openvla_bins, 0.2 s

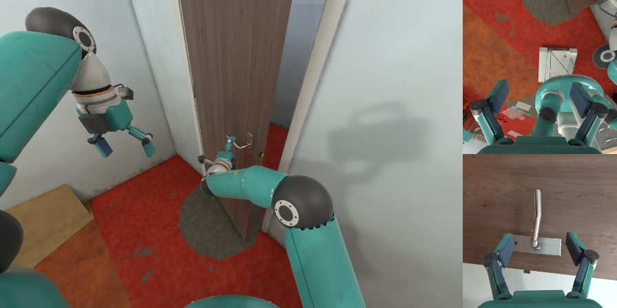R 6 -27 672, 29 -53 80, -2 -83 -55, 83. L -254 1 387, 0 76 65, 100 0 0, 96. Camera 1452, 0 -76 -65

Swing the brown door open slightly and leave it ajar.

131 143 105 128 129 129 237 128 128 128 128 128 128 255
